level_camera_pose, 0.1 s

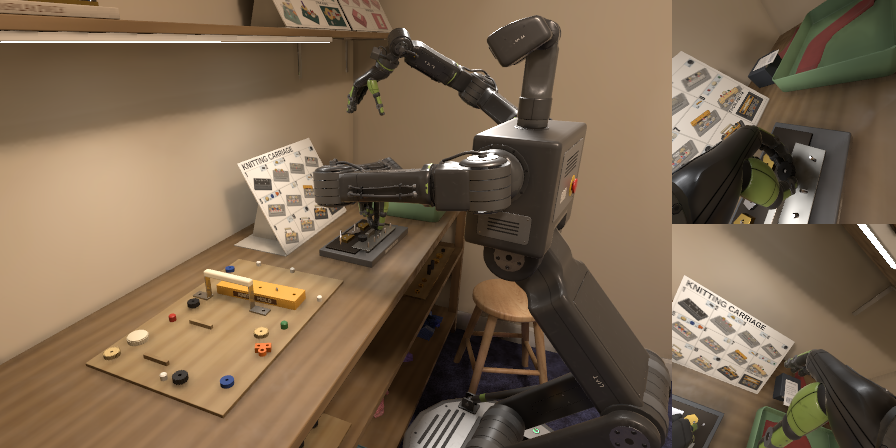R 90 189 1437, 0 100 0, -80 0 59, 96, tips 15 -12 123, 21 106 124, 4 106 125, -13 107 122, -28 104 102. L 121 523 1305, 0 100 -2, 33 -1 -94, 19, tips 17 -31 124, 24 -63 125, 6 -65 125, -9 -40 60, -21 -40 54. Base. Camera 574, -1 37 93, 100 1 0
R522547609500600500420500559096t500500500i500500500m500500500r500500500l500500500 L530631576500600498533499406019t500500500i500500500m500500500r500500500l500500500 B500500500

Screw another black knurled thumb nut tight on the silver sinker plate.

L530631577500600500508500400004t498485496i499507498m500507498r500500499l500499498
